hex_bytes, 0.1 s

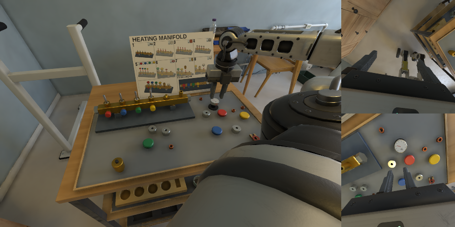R 187 350 479, -1 100 0, 100 1 2, 28. L -425 197 -60, 0 100 0, 69 0 73, 110. Base. Head -47 43. Camera 1270, 0 69 73, 100 0 0

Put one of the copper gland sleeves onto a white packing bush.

84892F87D7E8802830BEA800800800800800800000800800800800800
